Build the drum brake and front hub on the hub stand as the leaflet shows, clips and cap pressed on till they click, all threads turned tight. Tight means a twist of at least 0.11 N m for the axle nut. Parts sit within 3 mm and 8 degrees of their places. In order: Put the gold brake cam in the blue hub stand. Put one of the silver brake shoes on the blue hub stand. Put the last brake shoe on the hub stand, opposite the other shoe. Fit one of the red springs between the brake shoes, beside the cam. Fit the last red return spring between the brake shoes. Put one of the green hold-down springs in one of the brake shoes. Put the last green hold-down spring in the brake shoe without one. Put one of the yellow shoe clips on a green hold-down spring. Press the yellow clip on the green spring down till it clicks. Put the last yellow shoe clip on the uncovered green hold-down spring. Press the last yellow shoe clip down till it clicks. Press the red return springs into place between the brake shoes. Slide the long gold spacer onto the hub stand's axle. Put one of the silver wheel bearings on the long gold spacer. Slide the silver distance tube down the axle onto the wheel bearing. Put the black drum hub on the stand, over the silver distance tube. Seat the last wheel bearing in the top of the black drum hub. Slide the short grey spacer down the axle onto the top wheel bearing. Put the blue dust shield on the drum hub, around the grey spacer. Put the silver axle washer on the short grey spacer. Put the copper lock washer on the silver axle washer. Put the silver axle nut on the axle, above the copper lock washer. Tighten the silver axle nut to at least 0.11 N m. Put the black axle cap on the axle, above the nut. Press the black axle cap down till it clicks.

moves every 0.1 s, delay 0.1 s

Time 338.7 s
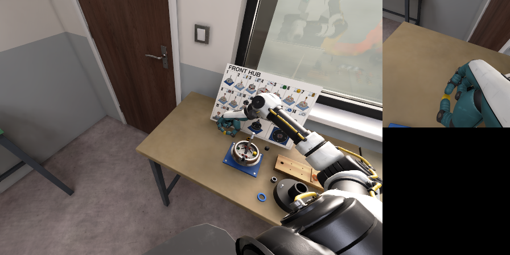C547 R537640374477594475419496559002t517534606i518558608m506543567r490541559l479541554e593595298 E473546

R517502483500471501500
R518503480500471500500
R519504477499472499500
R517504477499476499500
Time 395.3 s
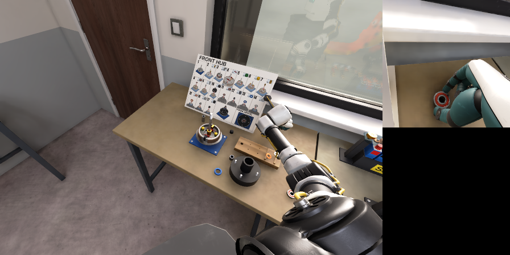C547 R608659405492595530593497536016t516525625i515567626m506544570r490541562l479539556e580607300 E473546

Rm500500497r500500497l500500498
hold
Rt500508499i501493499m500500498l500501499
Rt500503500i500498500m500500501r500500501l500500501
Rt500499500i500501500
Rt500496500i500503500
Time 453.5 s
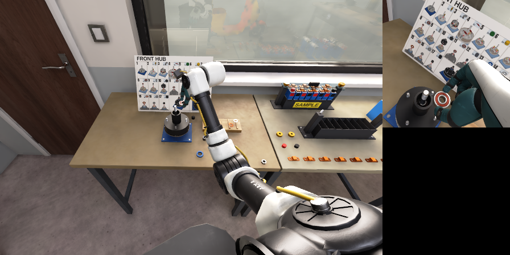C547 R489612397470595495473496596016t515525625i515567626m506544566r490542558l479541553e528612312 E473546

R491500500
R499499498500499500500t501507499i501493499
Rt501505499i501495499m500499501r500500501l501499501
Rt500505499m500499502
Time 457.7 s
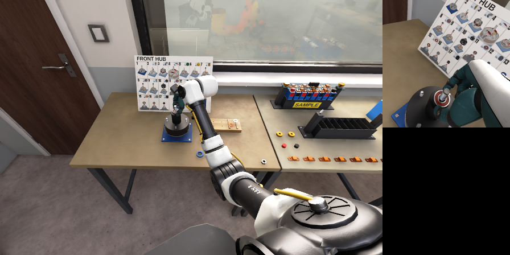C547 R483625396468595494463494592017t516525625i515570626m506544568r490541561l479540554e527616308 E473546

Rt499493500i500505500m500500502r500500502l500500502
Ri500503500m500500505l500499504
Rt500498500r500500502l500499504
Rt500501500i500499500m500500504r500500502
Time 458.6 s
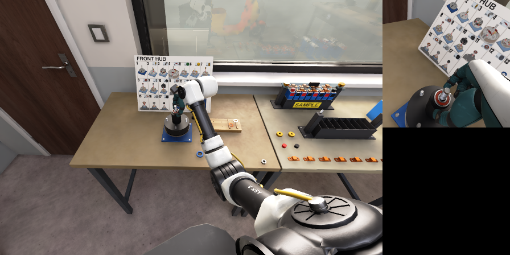C547 R483625396468595494463494592024t515520625i515574626m506544574r490541565l478539559e528616308 E473546

R499497499499500499500
R498496500498500498500t500506500i500494500
hold
Rt500506500i500493500
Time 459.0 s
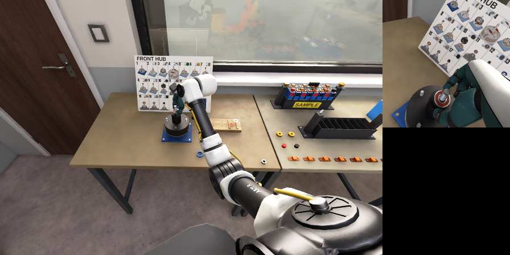C547 R483625396470595492462496593020t515522625i515571626m506544574r490540566l478539560e526615309 E473546

Rt500501499
Rt500505499i500494499r500500499l501500499
Rt500508498i501492498m500500497r500500497l501500497
Rt500507499i501494498
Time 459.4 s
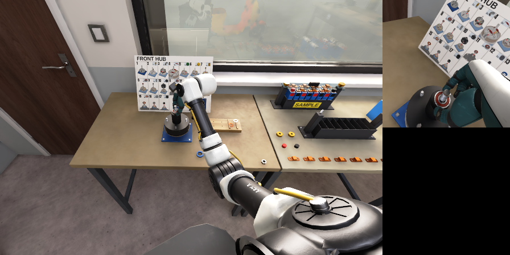C547 R483624396470595492462496593017t515524624i515568626m506544574r490540565l479539559e526615309 E473546

Rt500506499m500500497r500500497l500500497
Ri500495499m500500497r500501497
Rm500500497l500501498
hold
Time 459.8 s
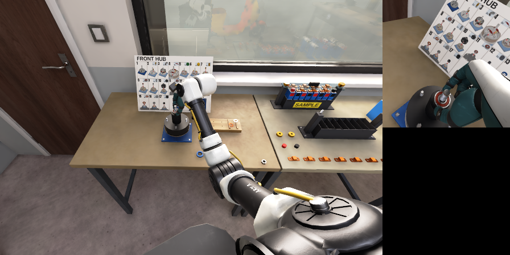C547 R483624396470595492462496593016t515524624i515568626m506544569r490541561l479539556e526615309 E473546

hold
R499496499498500496500
R498495499496500492500
R498496499497500493500
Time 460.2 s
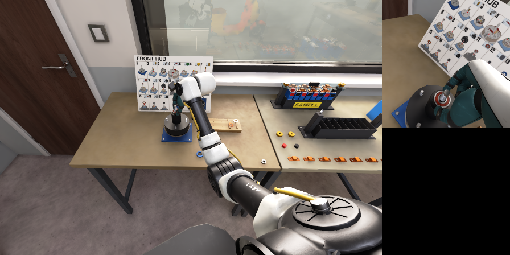C547 R483624396473596490462499593016t515525624i515568626m506544568r490541560l479540555e525614309 E473546

R498498499499500496500
hold
R500498498
hold
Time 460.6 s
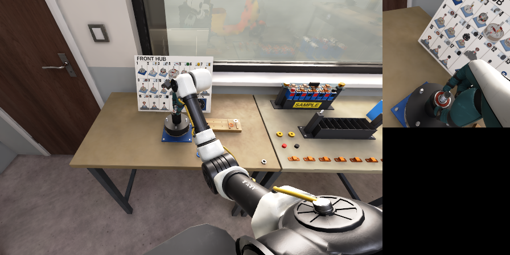C547 R483624396479597488462503593016t515525624i515568626m506544568r490541560l479540555e521612311 E473546

R500499498
hold
hold
R500498499
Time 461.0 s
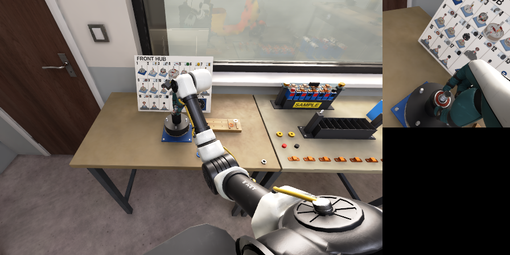C547 R483624396478597488462503593016t515525624i515568626m506544568r490541560l479540555e522612310 E473546

R500499499
R499499499
R499499498
hold
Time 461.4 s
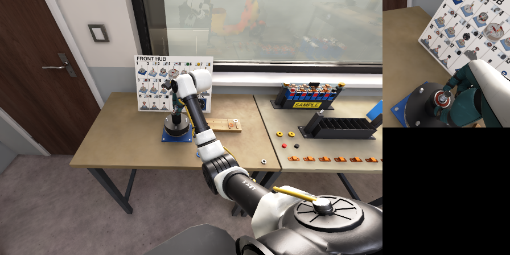C547 R483624396478597488462503593016t515525624i515568626m506544568r490541560l479540555e522612311 E473546

R500500498t500504499i501495499
Rt500501500i500498500
Rt500499500i500501500
Rt500497500i500503500
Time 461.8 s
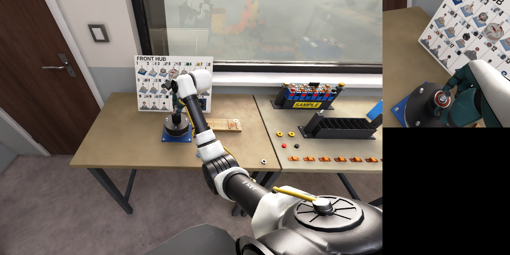C547 R483624396478597488462503593017t515524625i515568626m506544568r490541560l479540555e522612311 E473546

Rt500495500i500505500
Rt500495500i500507500m500500502r500500502l500500502
Rt500498500m500499503r500499503l500499503
Ri500506500m500500505r500499504
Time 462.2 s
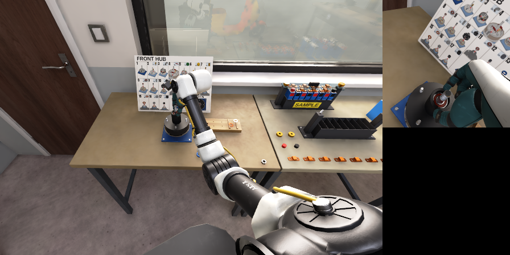C547 R483625396478597488462503593024t515519625i515573626m506544569r490541562l478540556e522612311 E473546

R499498499i500501500m500500504r500500502l501499502
Ri500498500r500500502l500500502
Rr500500502l500500502
Rm500500501l500500501
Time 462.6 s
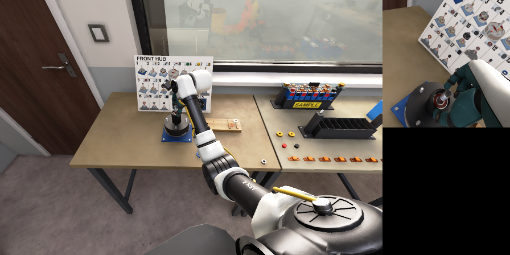C547 R483625396478597488462503593024t515520624i515574626m506543574r490540566l478539559e522612310 E473546

hold
R499496499
R499488499
R500478498
R500471498
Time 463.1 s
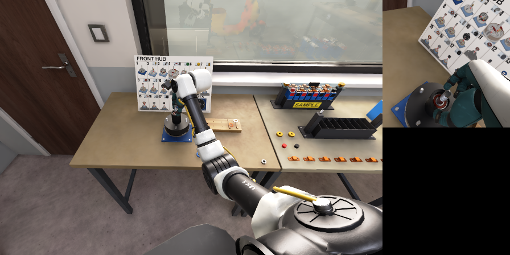C547 R483622396478597488462503593024t515520624i515574626m506543574r490540566l478539560e521611312 E473546

R503471498t500505500i500495500
R515481494500500501500t501507499i501492499m500500499r500500499
R530495490500500502500t500504500i500496500m499500500r499500500
R537514488t501509498i501491498m500500499r500500499l500500499
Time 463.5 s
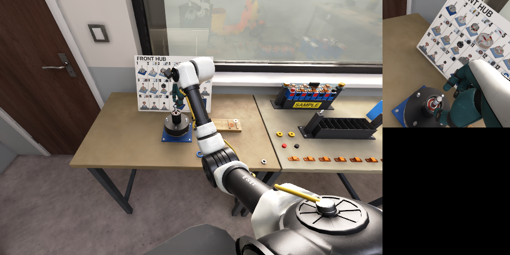C547 R487613395478597488463502593016t516525624i516568625m506543574r490540566l478539560e528611313 E473546

R537527488500500502500t499499500i499500500m500500501r500500501l501500500
R533536489t499498500i499502500
R531539490500501502500t499496501
R528540490500501502500
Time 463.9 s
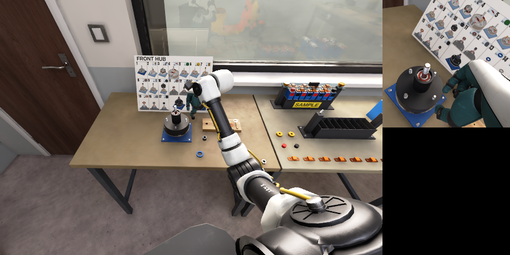C547 R500624391476596488463502593014t515526624i515567625m506543574r490540566l479539559e542616308 E473546

R528541490500500502500
R528540491500500502500
R528539491
R522530492501500501500
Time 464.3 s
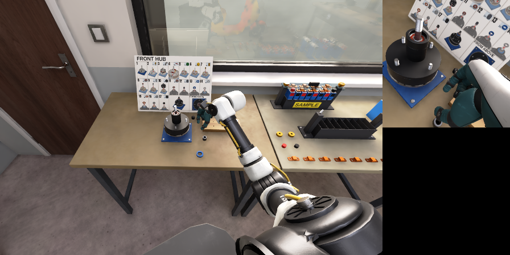C547 R512641388473596488463501593017t515524624i515569625m506543575r490540566l479539560e560619298 E473546

R517522494501500501500
R509510497
hold
hold
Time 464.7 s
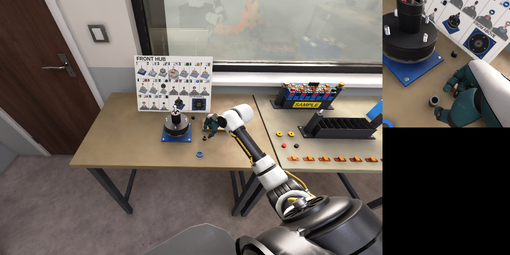C547 R520652386471595489463500593017t515524624i515569625m506543575r490540566l479539560e568619293 E473546

hold
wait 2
R499499499
hold
hold
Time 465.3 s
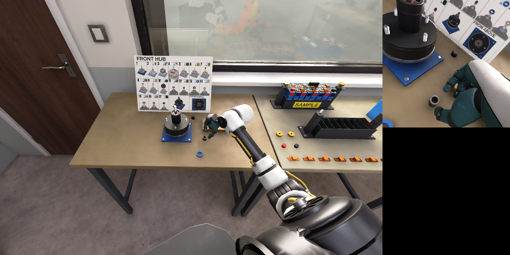C547 R519652386471595489463500593017t515524624i515569625m506543575r490540566l479539560e568619293 E473546

hold
R494505498
R489511497
R491513497
R496511498
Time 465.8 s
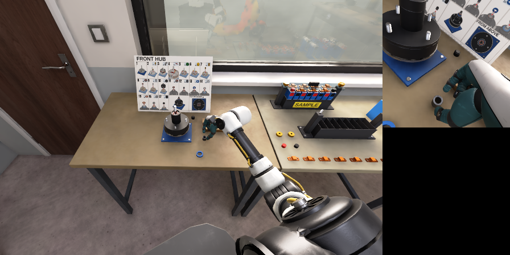C547 R517654385471595489463500593017t515524624i515569625m506543575r490540566l479539560e565621292 E473546

R499506498
hold
hold
Rt500506500i500496500
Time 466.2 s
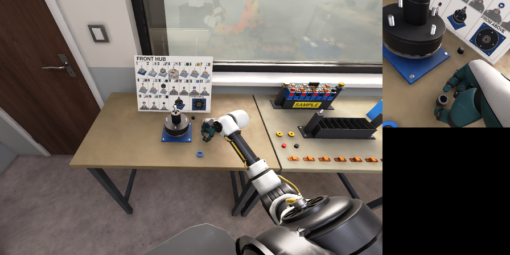C547 R517658385471595489463500593017t515524624i515569625m506543575r490540566l479539560e563622291 E473546

hold
Rt500505500i500496500
Rt500504500i500495500
Rt500504500
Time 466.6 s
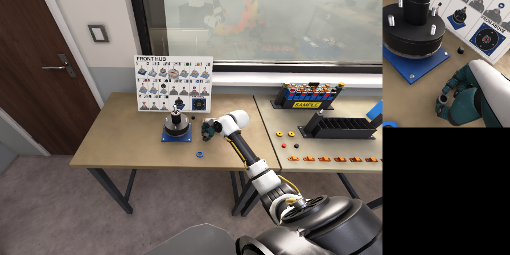C547 R517658385471595489463500593009t515530624i515565625m506543575r490540566l479539560e563622291 E473546

Rt500504500i500495500
Rt500503499i500497499m500500499r500500499
Rt501504498i501496498m500500497r500500497l500500498
Rt501506498i501494498l500500497
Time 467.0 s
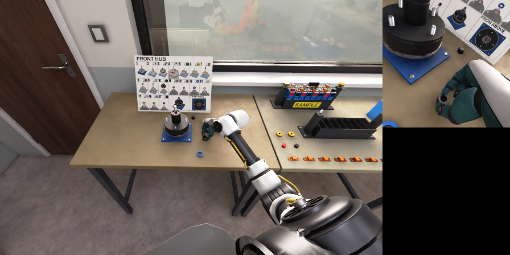C547 R517658385471595489463500593007t515531625i515563626m506543574r490540566l479539559e563622292 E473546

Ri501494499m500500497r500500497
Rt500506499m500500497r500500497l500501498
hold
hold
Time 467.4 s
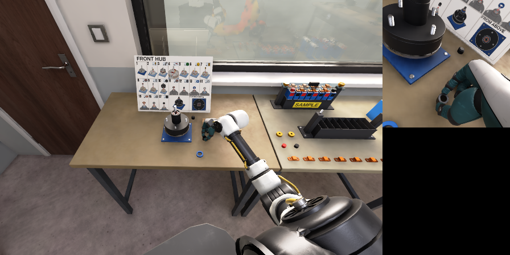C547 R517658385471595489463500593006t515532624i515562626m506544570r490540562l479540556e563622291 E473546

R498490500m500500498r500501499l500500499
R494480501
R486468504500500500500
R479461506
